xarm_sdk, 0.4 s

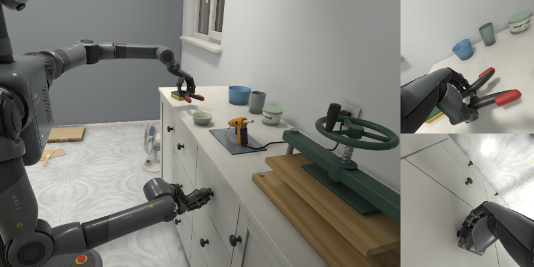R 620 -87 82, 97 21 7, 0 34 -94, 25, tips 16 23 124, 25 66 125, 6 64 124, -14 58 121. L 694 471 304, 4 -10 -99, -94 -35 0, 49, tips 17 -13 124, 27 -79 125, 6 -78 125, -15 -75 121. Camera 299 -843 689, 32 86 -40, 94 -32 6
right.set_servo_cartesian([620.0, -86.9, 82.4, -85.5, 19.2, -76.3])
right.set_gripper_position(221)
right.move_thumb(16.4, 23.4, 123.7)
right.move_index(25.2, 65.9, 124.9)
right.move_middle(5.6, 63.7, 124.3)
right.move_ring(-13.6, 58.3, 121.2)
left.set_servo_cartesian([693.8, 471.2, 303.9, -180.0, -6.0, -69.8])
left.set_gripper_position(436)
left.move_thumb(17.1, -13.1, 123.7)
left.move_index(26.5, -79.4, 124.9)
left.move_middle(5.6, -78.3, 124.6)
left.move_ring(-15.1, -75.2, 121.0)

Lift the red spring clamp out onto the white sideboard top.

right.set_servo_cartesian([618.0, -86.9, 82.2, -85.8, 18.9, -76.4])
right.set_gripper_position(182)
right.move_thumb(16.4, 22.3, 123.8)
right.move_index(25.2, 67.0, 124.9)
right.move_middle(5.6, 64.8, 124.3)
right.move_ring(-13.6, 59.3, 121.2)
left.set_servo_cartesian([694.6, 471.7, 286.0, -180.0, -6.0, -69.7])
left.set_gripper_position(308)
left.move_thumb(21.8, -49.1, 113.7)
left.move_index(24.6, -57.8, 120.8)
left.move_middle(5.6, -66.0, 121.8)
left.move_ring(-15.2, -70.5, 120.1)
